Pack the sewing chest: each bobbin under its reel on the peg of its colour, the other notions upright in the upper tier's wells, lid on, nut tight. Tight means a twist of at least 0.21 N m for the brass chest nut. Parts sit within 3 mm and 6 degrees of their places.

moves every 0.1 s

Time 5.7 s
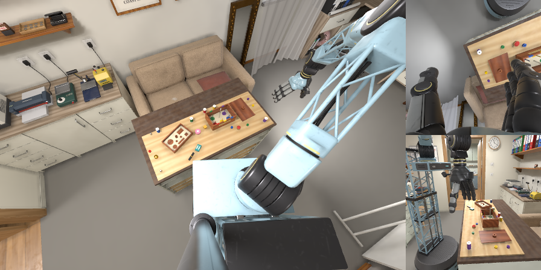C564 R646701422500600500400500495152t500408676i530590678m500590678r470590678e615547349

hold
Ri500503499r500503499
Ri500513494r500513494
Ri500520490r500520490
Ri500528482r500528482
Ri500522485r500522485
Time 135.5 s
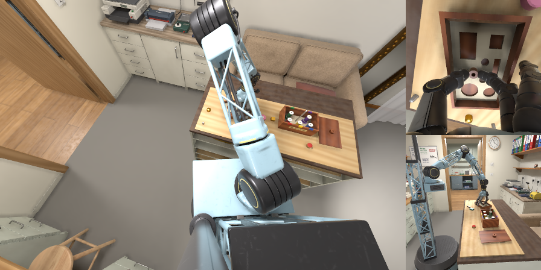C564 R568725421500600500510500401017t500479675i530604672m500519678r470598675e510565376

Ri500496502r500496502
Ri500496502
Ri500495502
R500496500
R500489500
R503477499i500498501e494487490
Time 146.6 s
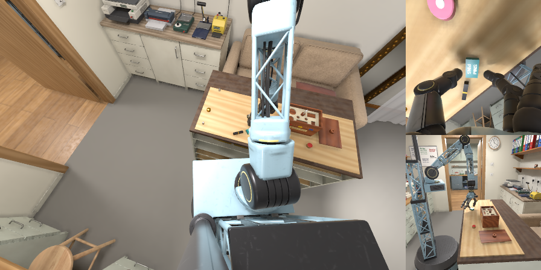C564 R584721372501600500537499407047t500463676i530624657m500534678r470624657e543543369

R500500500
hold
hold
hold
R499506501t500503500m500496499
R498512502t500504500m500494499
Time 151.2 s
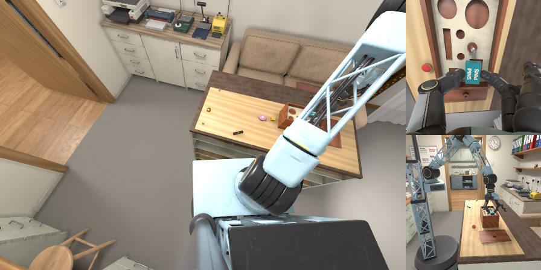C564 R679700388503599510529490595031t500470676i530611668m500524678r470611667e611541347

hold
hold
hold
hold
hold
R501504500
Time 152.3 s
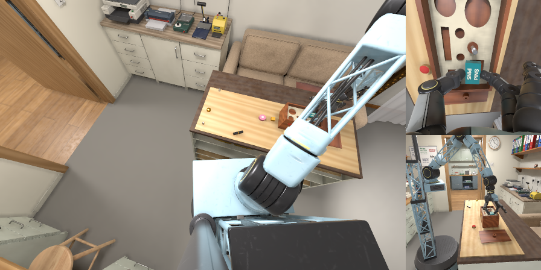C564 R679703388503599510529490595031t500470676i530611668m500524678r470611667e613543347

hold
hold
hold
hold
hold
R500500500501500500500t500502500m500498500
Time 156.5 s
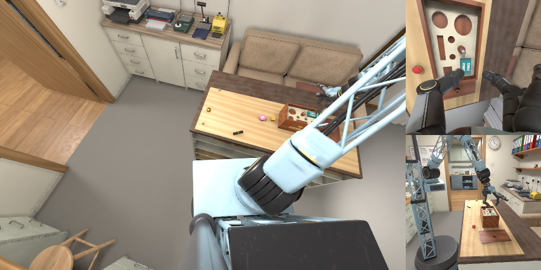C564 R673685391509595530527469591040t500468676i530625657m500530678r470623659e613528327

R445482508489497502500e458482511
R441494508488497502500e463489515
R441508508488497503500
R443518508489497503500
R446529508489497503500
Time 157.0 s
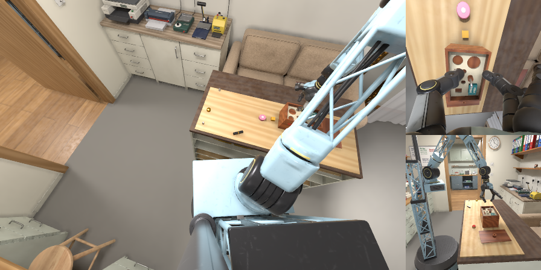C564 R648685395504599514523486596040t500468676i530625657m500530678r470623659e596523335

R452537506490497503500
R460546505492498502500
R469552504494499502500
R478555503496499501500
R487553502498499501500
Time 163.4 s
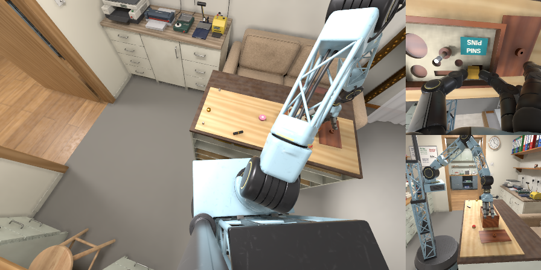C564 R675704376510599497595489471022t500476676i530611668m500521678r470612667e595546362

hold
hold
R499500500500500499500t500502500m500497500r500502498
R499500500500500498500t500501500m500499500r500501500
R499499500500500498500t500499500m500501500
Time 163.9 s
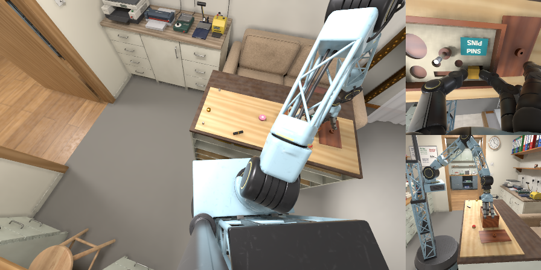C564 R675704376511599497595488471023t500476676i530611668m500522679r470611669e594546362

R499499500499500498500
R500499500499500497500t500498500m500501500r500501500
R500499500499500496500t500498500
R501495499498500493500t500497500m500502500
R503491499497500490500i500501499m500503500r500500499
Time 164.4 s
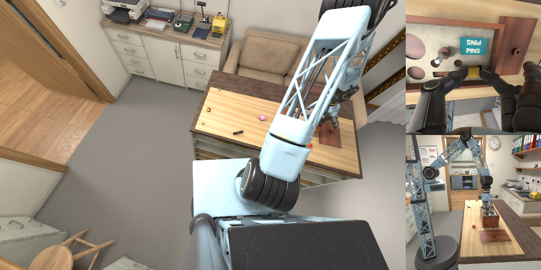C564 R675703376516599495594483471026t500474676i530611668m500523679r470613667e589546364

R503489499496500487500i500507495r500507495
R503489498496500487500i500510493r500506495
R504494498497500491500i500510492
R506500498i500507494r500511491
R506504498i500503497r500510491
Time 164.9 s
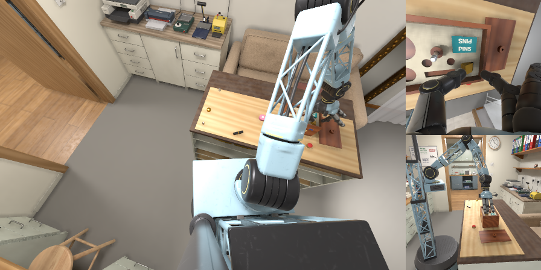C564 R678699375533594490590466473031t500472676i530620661m500526679r470614666e578548369

R506503499i500503497r500510491
Ri500503497r500505495
hold
R500499500i500503497
R501497499i500506494
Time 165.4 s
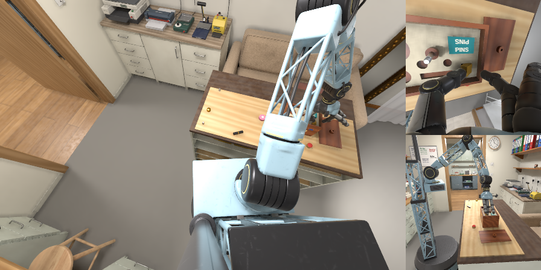C564 R679700375533594490590466473031t500472676i530618663m500526679r470624657e579549370

R503497499
R505499498
R504501499
hold
R499497500
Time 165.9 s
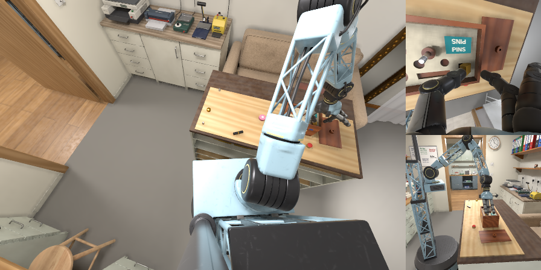C564 R681699375533594490590466473031t500472676i530618662m500526679r470624657e580549369

R497493500
R495486501
R494482502
R496486502
hold
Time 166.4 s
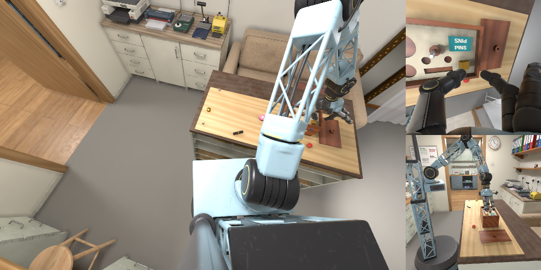C564 R679694375533594490590466473031t500472676i530618662m500526679r470624657e576545368

R500500500r500501500
hold
hold
hold
hold
R498500500t500501500m500499500
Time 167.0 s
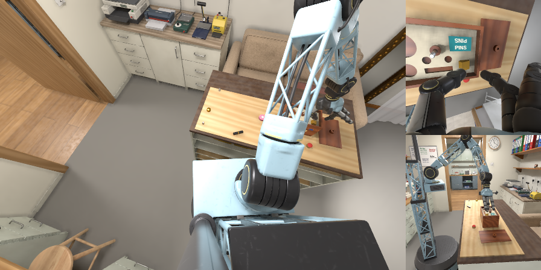C564 R679693375533594490590466473031t500472676i530618662m500526679r470625657e575545368

R496500501
R496505501
R497510500
R499515500500501500500
R500514500
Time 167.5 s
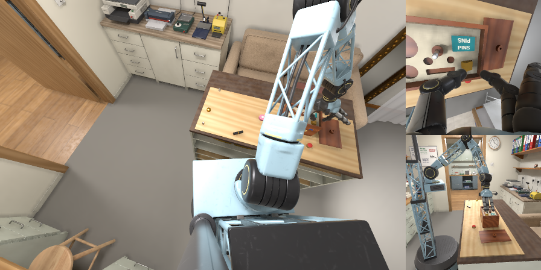C564 R677697375533594490590466472029t500473676i530618662m500525679r470625657e576547369

R502510500
R504505499
R505503498
R504502498
R502501499
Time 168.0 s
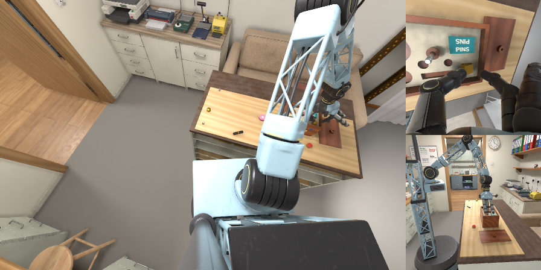C564 R679700375533594490590466472029t500473676i530618662m500525679r470625657e578549370

hold
R500498500
R500496500
R502496499
R504499499
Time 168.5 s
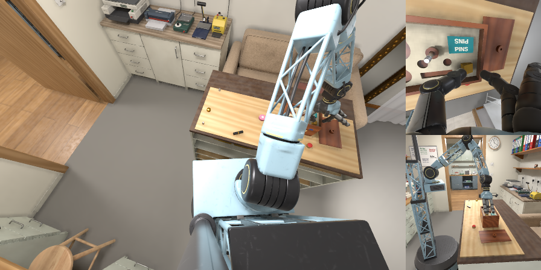C564 R679699375533594490590466472029t500473676i530618662m500525679r470625657e578548369

R505501499
hold
R499497500
R497492500
R495486501
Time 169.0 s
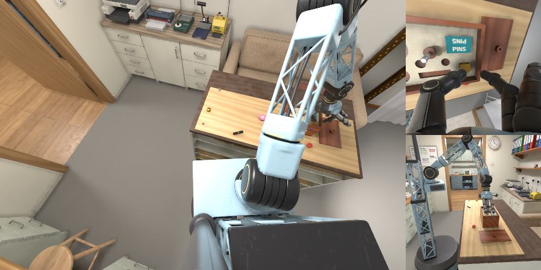C564 R680698375533594490590466472029t500473676i530618662m500525679r470625657e579548369

R494482502
R496487501
R498495500
hold
hold
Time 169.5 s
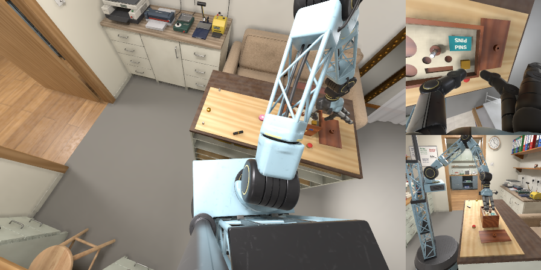C564 R678693375533594490590466472029t500473676i530618662m500525679r470625657e575545368

hold
hold
hold
R491495499500499501500t500497500m500503500
R480491499500497502500t500494500m500506500e486489494
R461492498499495504500t500490500m500510500e478482490
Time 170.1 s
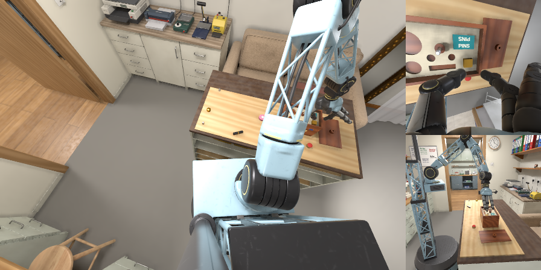C564 R675691375532594491591467474034t500471676i530618662m500527679r470625657e572543366

R446497497499493505500t500489500m500511500e475479487
R438502497499492506500t500488500m500512500
R436505496499492506500t500488500m500512500
R436508496499492507500t500487500m500512500
R437509497499492507500t500488500m500511500
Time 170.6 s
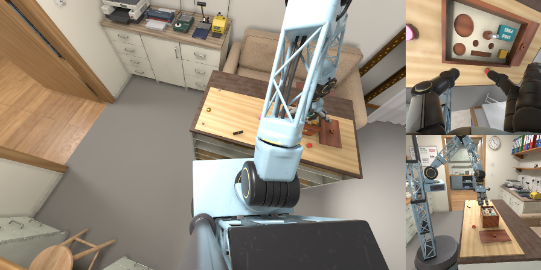C564 R645692374524597493596475486066t500455676i530619662m500544679r470625657e561532359

R437510497499492507500
R437511497500491506500
R437512497500491506500
R439512496500492506500
R439513497500492507500
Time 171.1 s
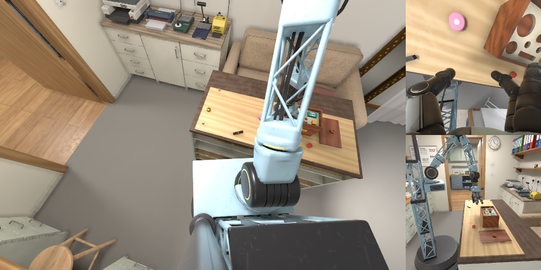C564 R614698372516599496599484501081t500447676i530619662m500551679r470625657e553527353

R439515497500492507500
R439517497501492506500
R439518496501492506500
R440520497501492506500
R442522497501492506500
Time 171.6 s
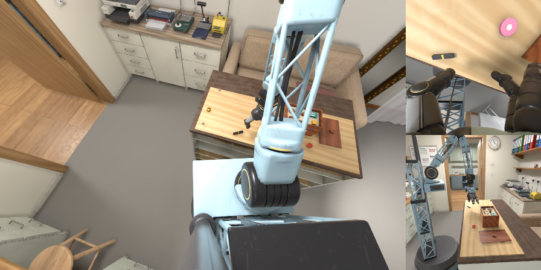C564 R583707371507600498599493515082t500447676i530619662m500551679r470625657e552526353

R446527497501492506500
R452529498501493505500
R467527499501496504500
R483520500501498503500
R495511500
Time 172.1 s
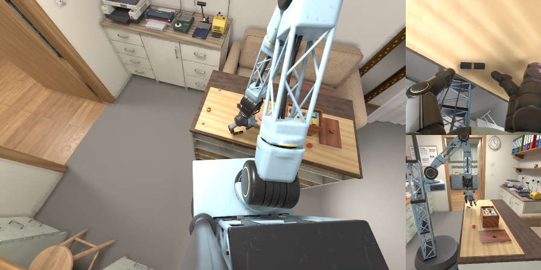C564 R562720369501600499597499525082t500447676i530619662m500551679r470625657e560535361

hold
hold
hold
hold
hold
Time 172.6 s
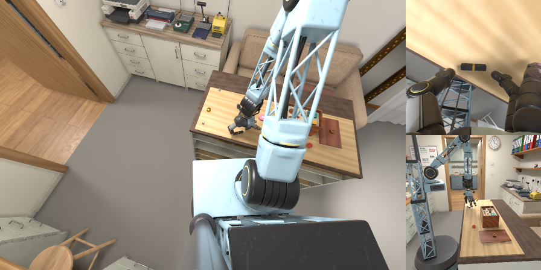C564 R562721370500600500597500525082t500447676i530619662m500551679r470625657e563535362

hold
R500506500t500502500m500499500
R500512500t500505500m500495500
R500516500
R501514500t500505500
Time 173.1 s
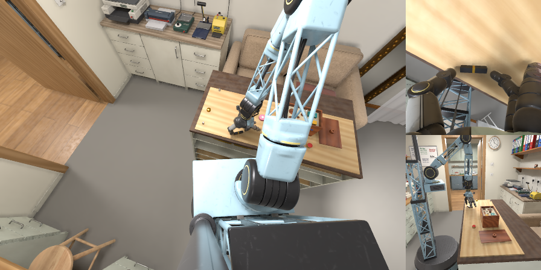C564 R562725370500600500597500525075t500450676i530619662m500548679r470625657e566539365

R500510499t500505500m500495500
R500506500t500505500m500495500
R500503500t500505500m500495500
Rt500505500m500494500
Rt500501499m500498499
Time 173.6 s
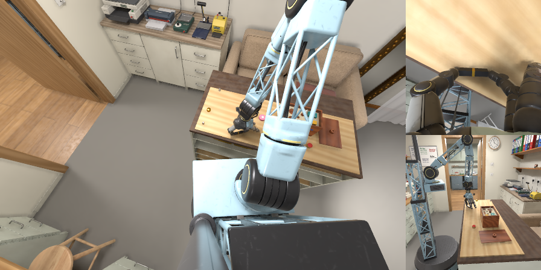C564 R562728370500600500597500524066t500455676i530619662m500543679r470625657e569543367

Rt500503500i500504497m500495499r500497502
Ri500501499r500495504
Ri500499500m500494499r500493506
Rt500504499i500498502r500492506
Ri500495504r500492506
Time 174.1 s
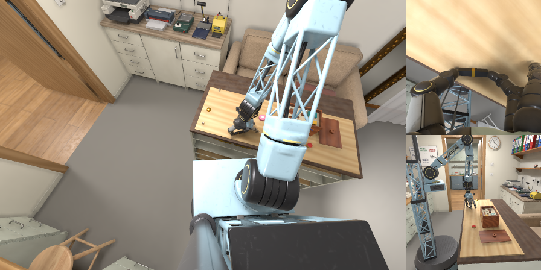C564 R562728370500600500597500524064t500455676i530618662m500543678r470618663e569543367

Ri500493505
Ri500496503r500496503
Ri500498501
R500496500t500503500i500498501
R500487500
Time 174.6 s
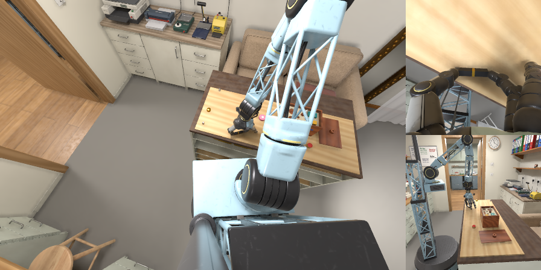C564 R562727370500600500597500524064t500455676i530613666m500543678r470611667e569542367

R506476500
R516465501500502500500
R529460503500505500500
R541461504500507499500
R550467505499508499500
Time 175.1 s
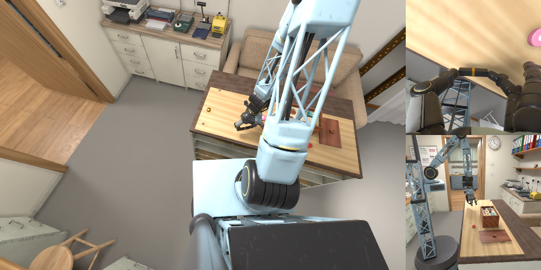C564 R572711371500600500598500519064t500455676i530611667m500542678r470611668e562527354

R555472505499509498500
R558476506499509498500
R559480505499509498500
R560483506499509498500
R560485506500510498500
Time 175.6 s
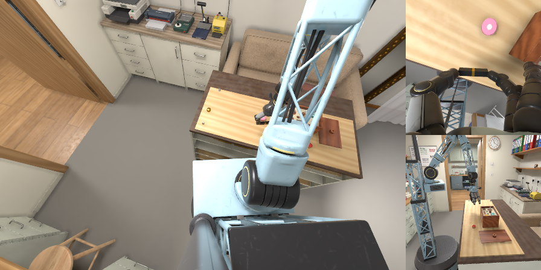C564 R601699373502600499600498504064t500455676i530611667m500542678r470611668e563523348

R560487506500510498500
R561488505500510498500
R562491506500510498500
R561493507500510498500e517513512
R561497506500509498500e520517515
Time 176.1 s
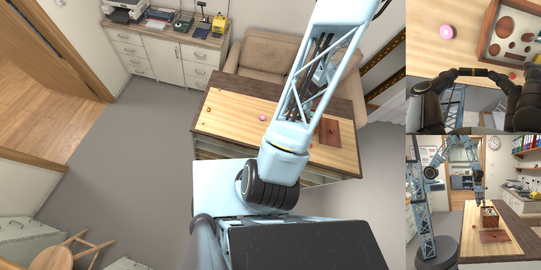C564 R632694376504600499599496486064t500455676i530611667m500542678r470611668e572526351

R562500506500509498500
R558505505500509498500
R551511504500508498500
R536515503501506498500
R520516502
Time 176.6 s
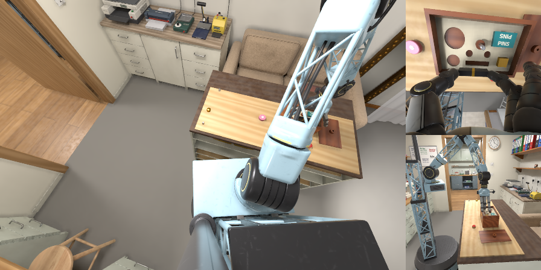C564 R658697378506600497596494472064t500455676i530611667m500542678r470611668e584537358

R508511501501501499500
hold
R500501501
R499500500
hold
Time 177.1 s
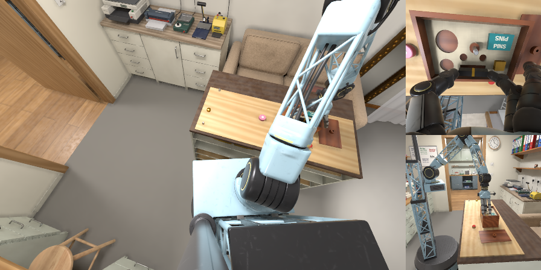C564 R661700378506600498596493471064t500455676i530611667m500542678r470611668e587539359

hold
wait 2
R500504501
R499508501
R499509501
R500508500
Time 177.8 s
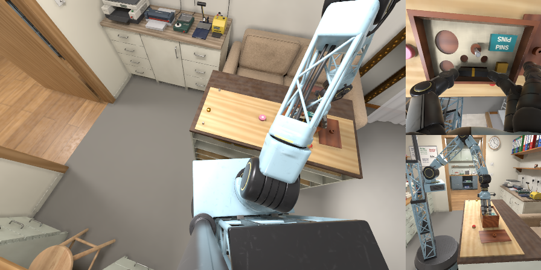C564 R660703379506600498596493472064t500455676i530611667m500542678r470611668e588541360

R500505500
R500504500
R500502500
hold
hold
